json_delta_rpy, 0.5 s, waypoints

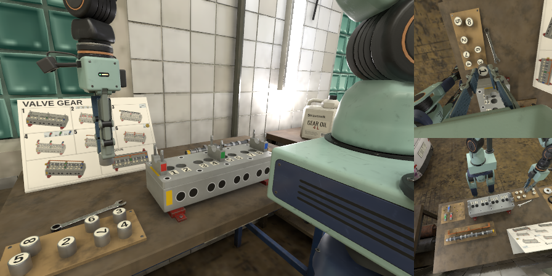R 401 345 1014, 1 1 -100, 99 10 1, 29. Base. Camera -89 393 1159, 81 -52 -27, -53 -85 2

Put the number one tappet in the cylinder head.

{"arm": {"position": {"x": 17.9, "y": -126.4, "z": 28.9}, "rotation": {"roll": -0.4, "pitch": 0.3, "yaw": 0.0}, "grip": 0.15}}
